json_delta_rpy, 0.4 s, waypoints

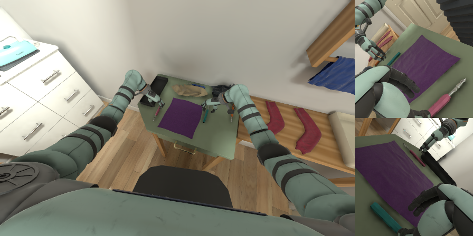R 532 -113 817, 0 0 -100, 25 97 0, 32, tips 12 17 104, 18 61 105, 3 62 105. L 525 198 817, 0 -1 -100, 17 98 -1, 32, tips 13 -17 104, 18 -62 106, 4 -62 105. Base. Camera 108 10 1398, 51 8 -85, 13 -99 -1

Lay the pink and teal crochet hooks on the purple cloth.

{"right": {"position": {"x": 4.4, "y": 1.7, "z": -46.3}, "rotation": {"roll": 0.0, "pitch": 0.0, "yaw": -0.1}, "thumb": {"thumb_x": -0.2, "thumb_y": -0.3, "thumb_z": 0.0}, "index": {"index_x": 0.0, "index_y": -0.2, "index_z": -0.1}, "middle": {"middle_x": 0.0, "middle_y": 0.4, "middle_z": 0.2}}, "left": {"position": {"x": 3.5, "y": 0.6, "z": -46.3}, "rotation": {"roll": 0.4, "pitch": 0.2, "yaw": -0.9}, "thumb": {"thumb_x": 0.1, "thumb_y": 0.3, "thumb_z": 0.0}, "index": {"index_x": 0.0, "index_y": 0.1, "index_z": -0.8}, "middle": {"middle_x": 0.0, "middle_y": -0.5, "middle_z": 0.2}}}
